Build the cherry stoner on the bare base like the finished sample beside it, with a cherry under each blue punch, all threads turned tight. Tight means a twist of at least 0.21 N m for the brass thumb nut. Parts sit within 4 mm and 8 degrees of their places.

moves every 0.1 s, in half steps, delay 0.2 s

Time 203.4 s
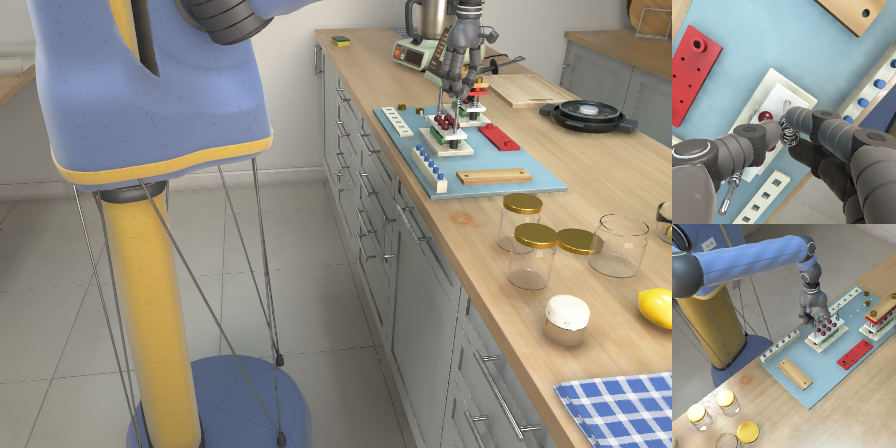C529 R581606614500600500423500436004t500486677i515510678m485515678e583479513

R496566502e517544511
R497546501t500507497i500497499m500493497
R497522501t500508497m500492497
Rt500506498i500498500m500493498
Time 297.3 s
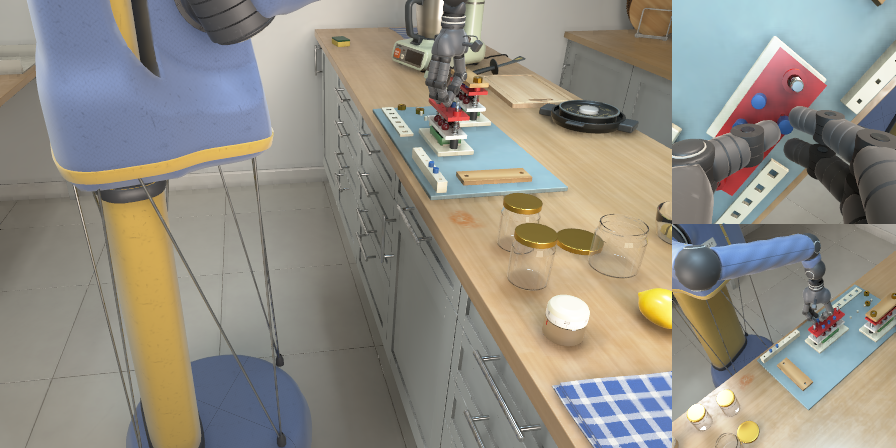C529 R574611623500600499427500432005t500485676i515513678m485511677e582479526

hold
hold
hold
R497498501t500502500i500498499
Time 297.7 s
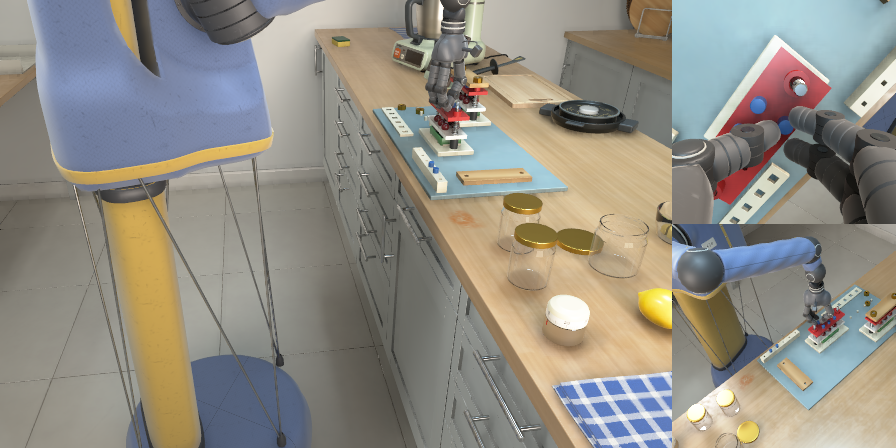C529 R574613623500600500427500432005t500485676i515513678m485511677e583480526

R497500501t500501500i500499500
R497498501t500498500i500502500m500502500
Rt500497500i500502500m500503500
hold
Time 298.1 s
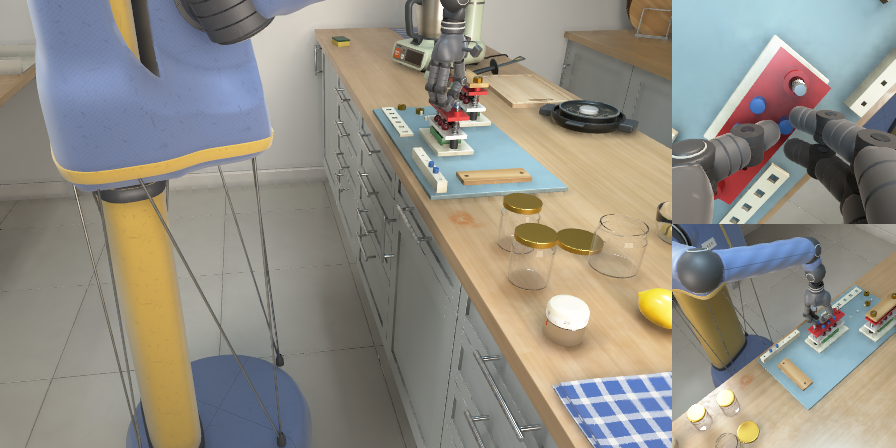C529 R574613623500600500427500432005t500485676i515514678m485511677e583481526

hold
Ri500502500m500503501
hold
R496494502t500496500i500505500m500506501
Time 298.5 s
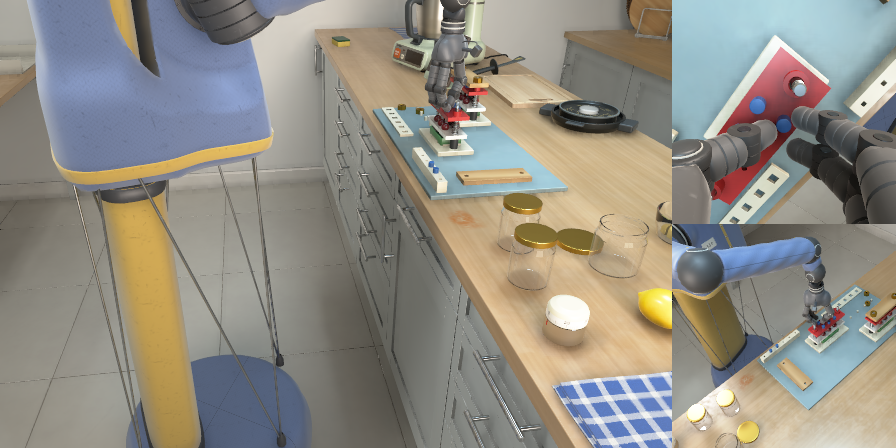C529 R574613623500600500427500432011t500482676i515516678m485515677e583480526

R496486502t500495500m500506500
R494476498i500504500m500505500
R478474483500508500500
R458478463500518500500e497490465
R437496435500528500500e502500446
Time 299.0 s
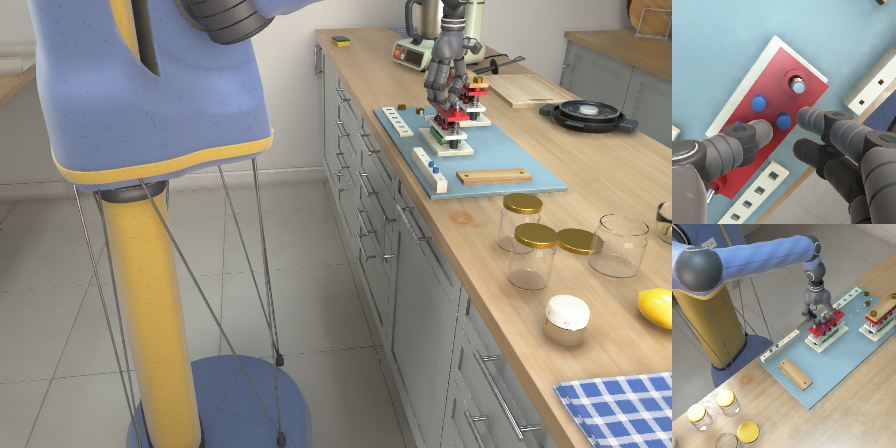C529 R573610623500600500426500433021t500478676i515521678m485520678e582478524

R427518411500536500500e507516431
R438536395500540500500e512530417
R457544386499542502500e509540406
R483550384499540502500e507548395
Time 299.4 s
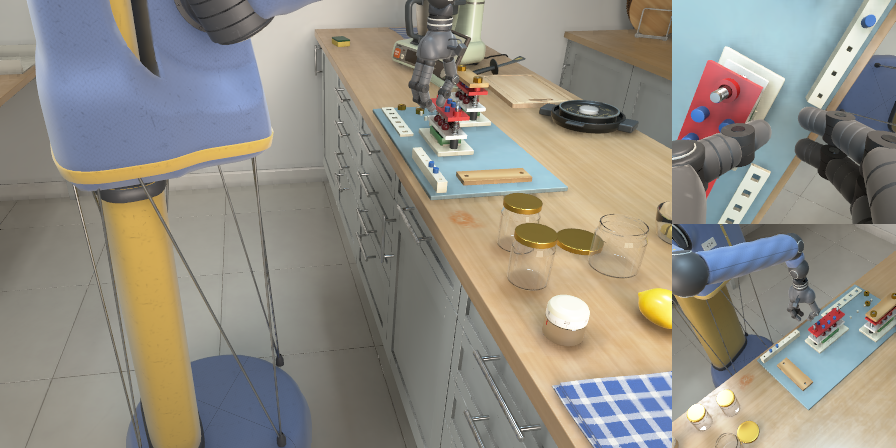C529 R560611607501600500413501451022t500477676i515522678m485521678e583480509

R500554390499536502500e502552394
R505554415499528502500e502548417
R503550445498518499500
R502530475498508499500
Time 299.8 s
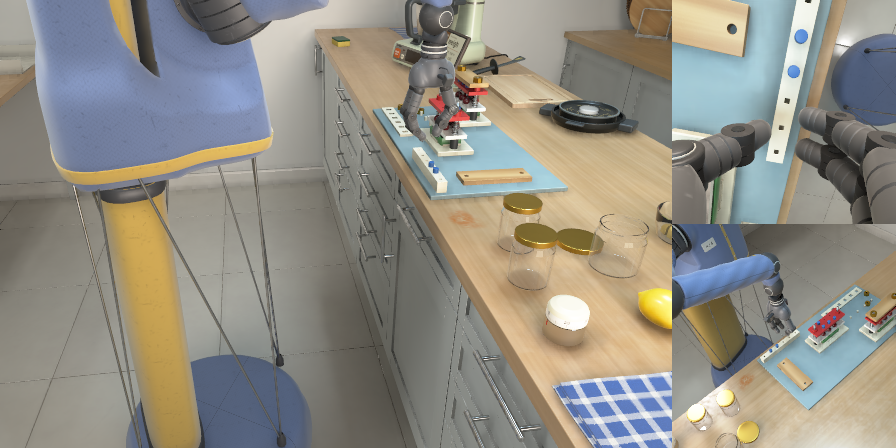C529 R557623582500600500402500478022t500477676i515522678m485521678e584490488

R499514494
R498504503
hold
hold
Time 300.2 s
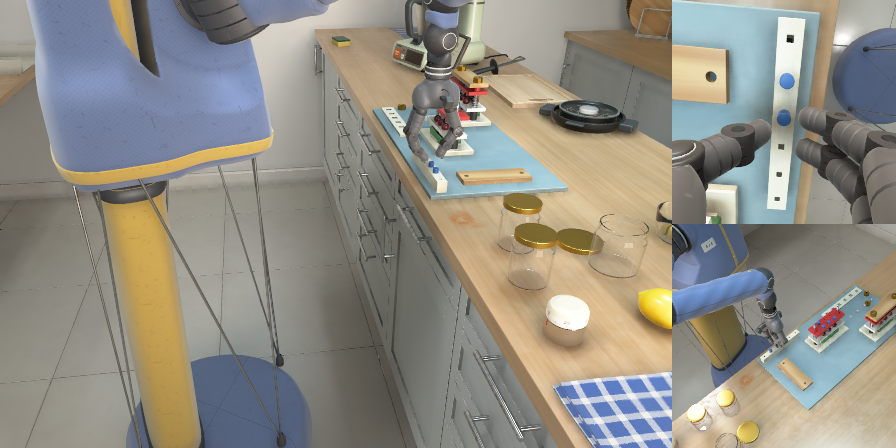C529 R558629577500600500401500484022t500477676i515522678m485521678e584494486

hold
R497512501
R497526501
R497520501
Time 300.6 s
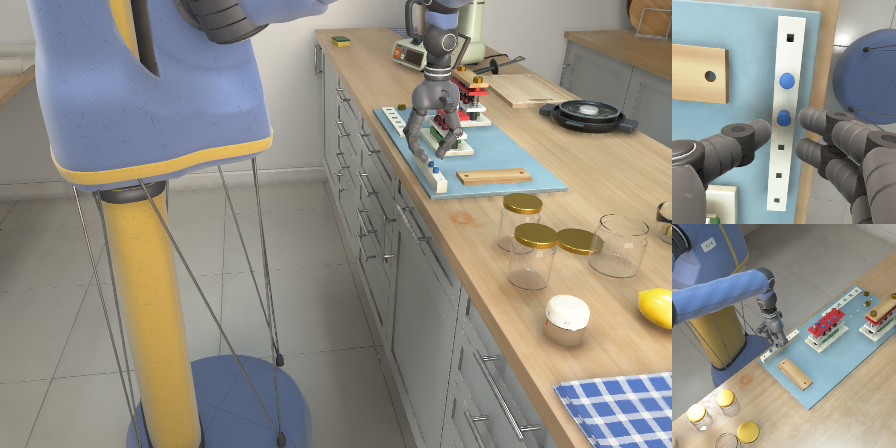C529 R558630577500600500401500484022t500477676i515522678m485521678e585495486

hold
hold
hold
hold
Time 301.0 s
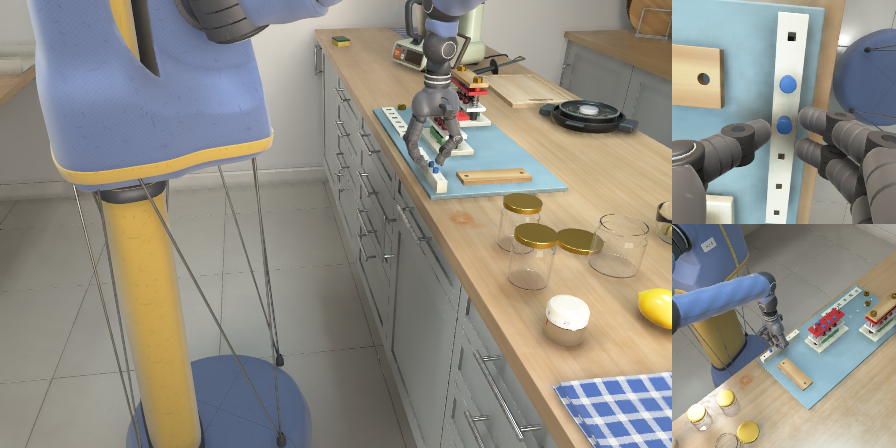C529 R558634577500600500401500484022t500477676i515522678m485521678e585497487

Rt500504500i500495499m500496500
hold
Rt500504500i500495500m500496500
Rt500504500i500496500m500496500
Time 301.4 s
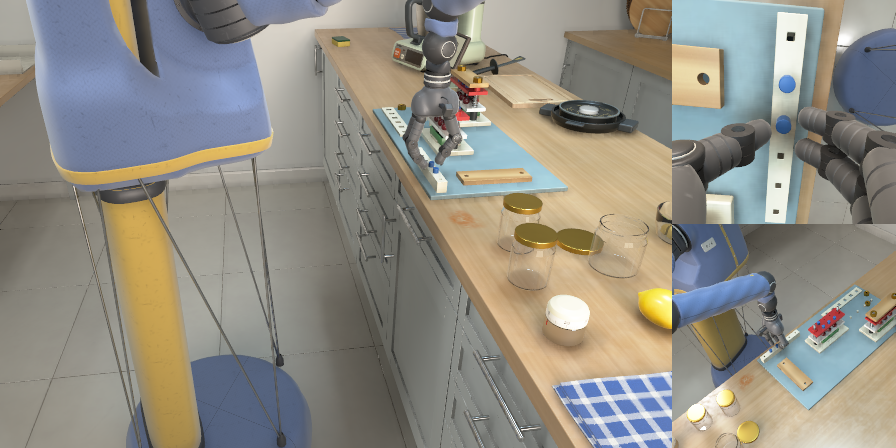C529 R558634577500600500401500484018t500479676i515520678m485520678e585497487

Rt500504500i500496500m500496500
Rt500504500i500496500m500496500
Rt500502500i500498500m500499500
Rt500504498i500497499m500498499
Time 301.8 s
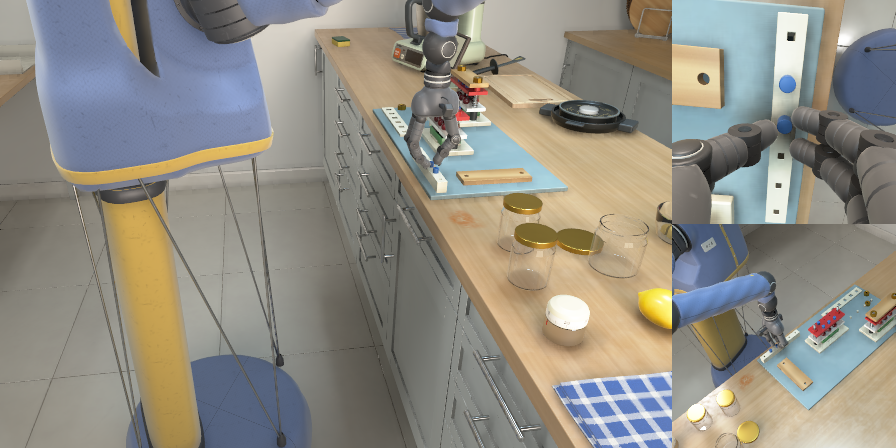C529 R558634577500600500401500484009t500484676i515515678m485515678e585497487

hold
Rt500505498i500495498m500497499
Rt500504499
hold
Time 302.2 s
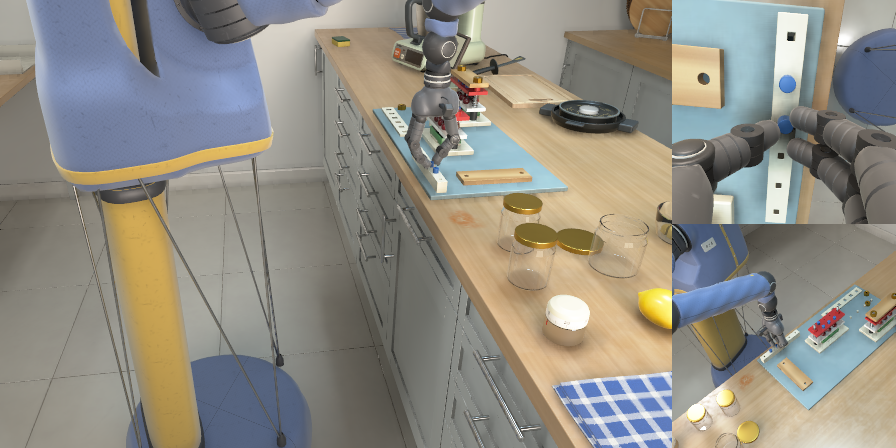C529 R558634577500600500401500484007t500485676i515514678m485514677e585497487

hold
R497482501
R497466501
R497452501e487468484
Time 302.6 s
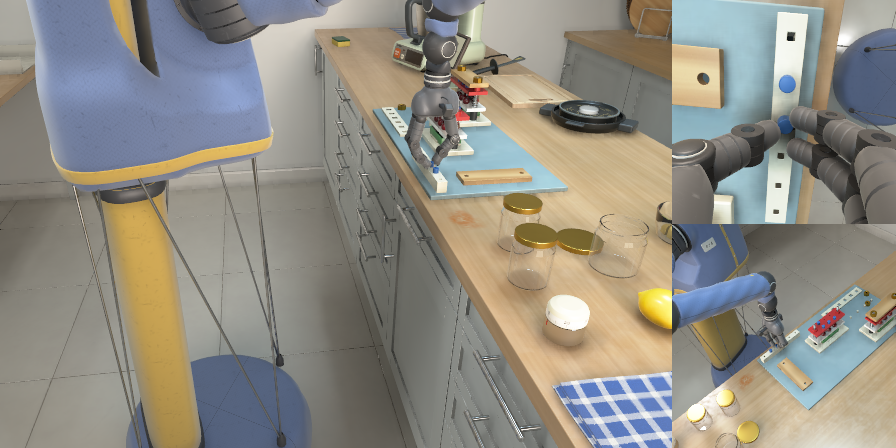C529 R558633577500600500401500484006t500485676i515514678m485513677e585496486

R498446506t500502499i500497499
R504442534498492499500m500501500
R512444565498482499500
R521446595499476502500
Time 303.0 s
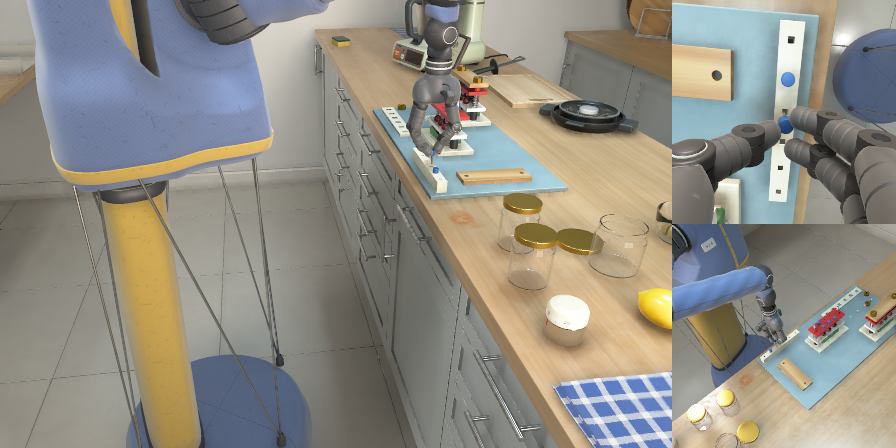C529 R558624577500600500401500484005t500486676i515514678m485511677e583490485

R526446613499472502500e500462588
R528446618500470500500e495460595
R528448618501468498500e494468594
R527454620501468498500e492476595
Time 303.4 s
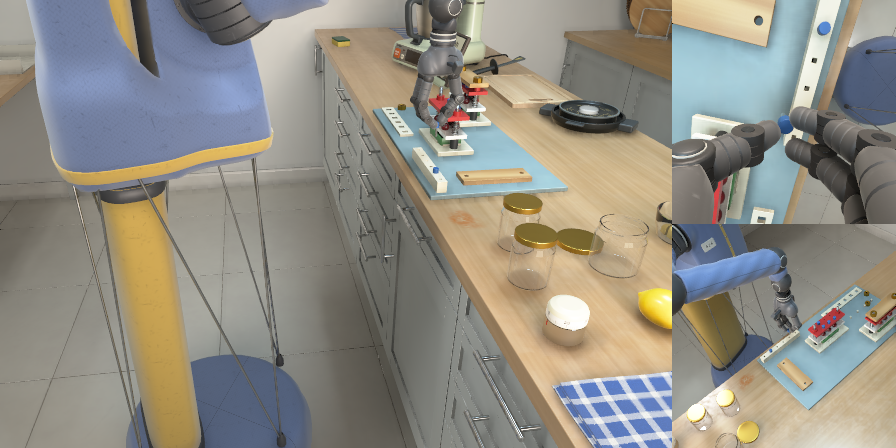C529 R564611599500600499407499464005t500486676i515514678m485512677e582479507

R525464615501470498500e491482594
R521484595501474498500e493492579
R516500570501480498500
R508510536
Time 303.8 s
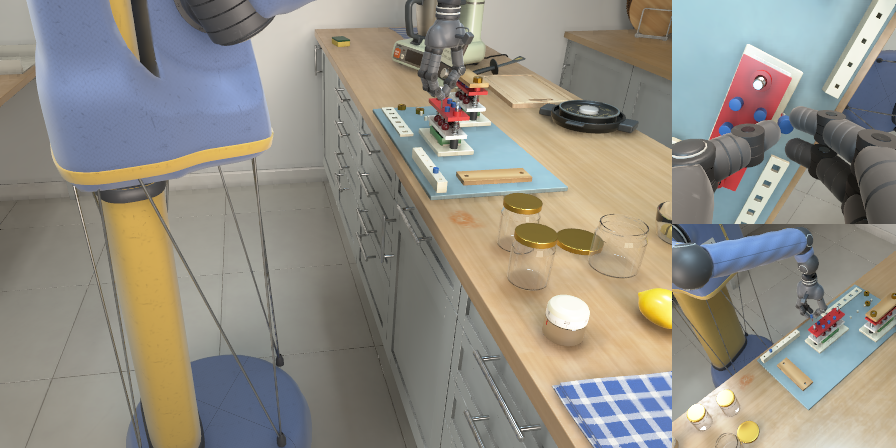C529 R570603625500600499418499443005t500486676i515514678m485512677e580474528

R501510510
R497504498
hold
R496498499
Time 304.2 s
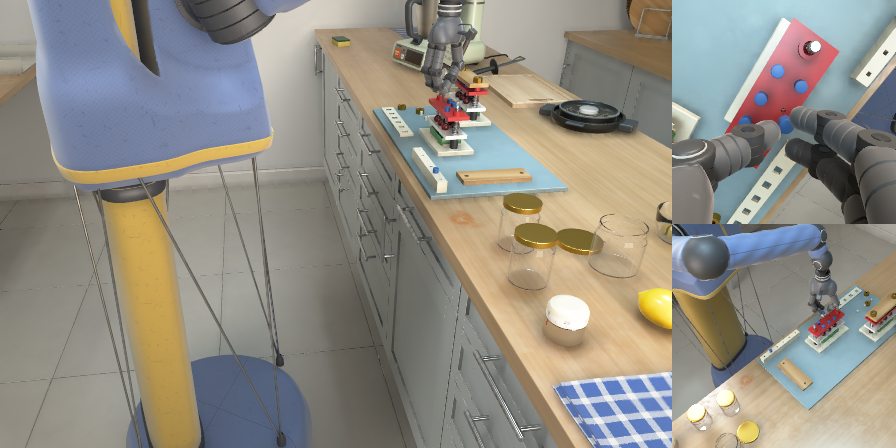C529 R572605632500600499421500438005t500486676i515514678m485512677e580476532

hold
R496500502
R498508503
R499514502
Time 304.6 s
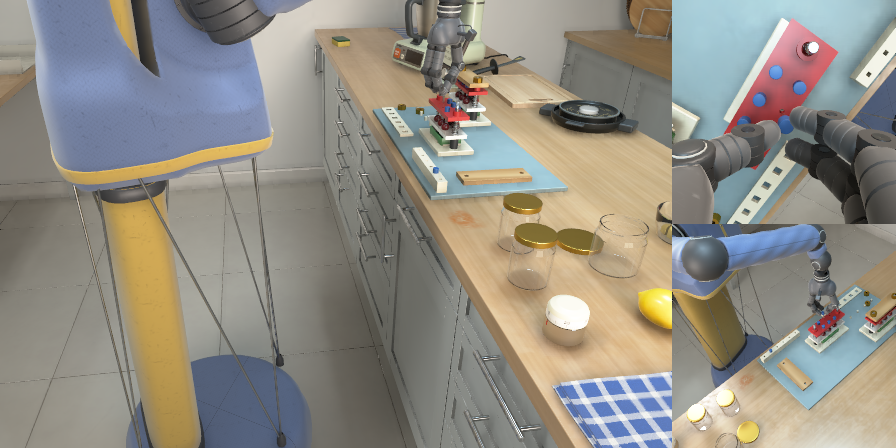C529 R572605632500600499421500438005t500486676i515514678m485512677e580476533

R497514501
R497510501
R497512501
R498514503
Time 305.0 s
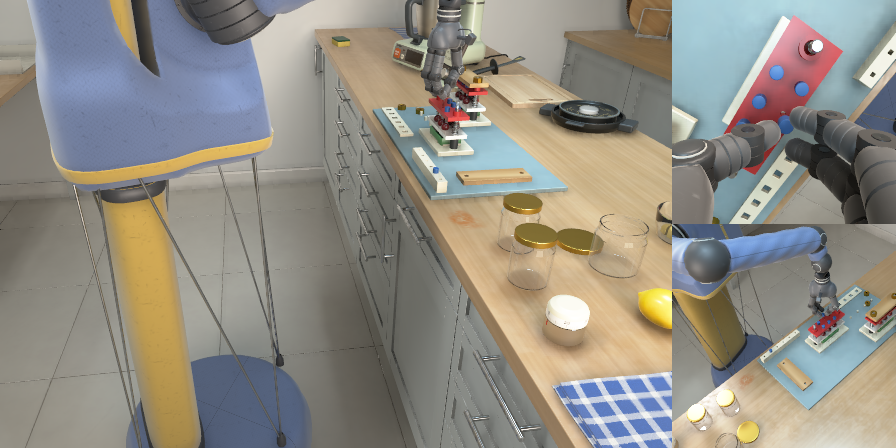C529 R572608632500600499421500438005t500486676i515514678m485512677e581478533

R498518503
R498518503
R499510502
hold
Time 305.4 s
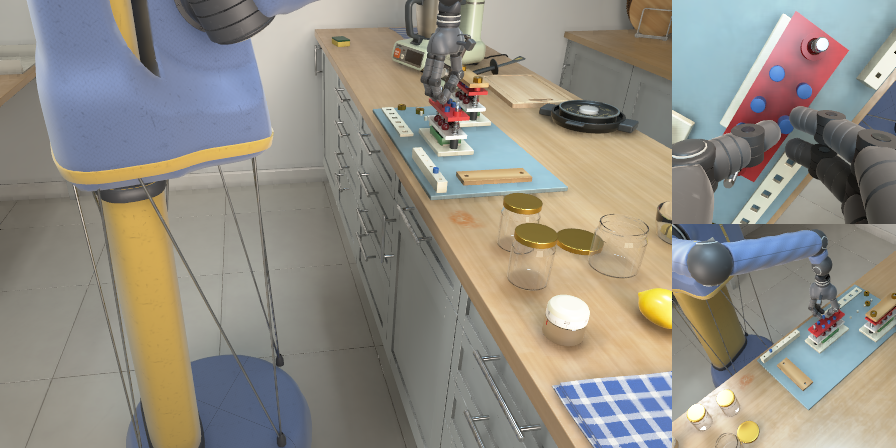C529 R572612632500600499421500438005t500486676i515514678m485512677e582481535

hold
Rt500501500i500496499
Ri500497499
Ri500499500
